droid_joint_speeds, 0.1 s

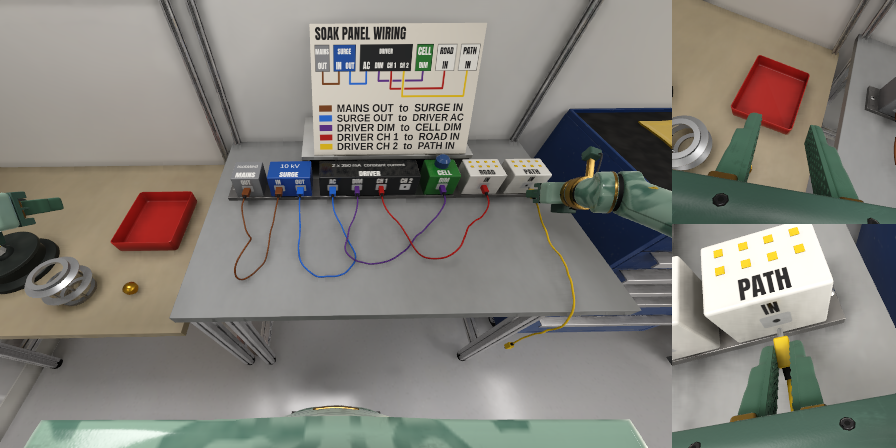R joints 67 59 -87 59 -103 25 0, 621 -526 54, 69 -3 -72, -3 -100 1, 12. L joints 51 109 -65 130 51 -41 -101, 415 489 235, 75 14 -65, 18 -98 0, 40. Torso joints 392. Base. Head 0 52. Camera 123 0 562, 62 0 -79, 0 -100 0

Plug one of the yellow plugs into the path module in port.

[0.02, -0.07, 0.02, -0.10, 0.06, 0.03, -0.10, 1.00, 0.00, 0.00, 0.00, 0.01, 0.00, 0.00, 0.00, 0.64, 0.000, 0.000, 0.000, 0.00, 0.00, 0.00]
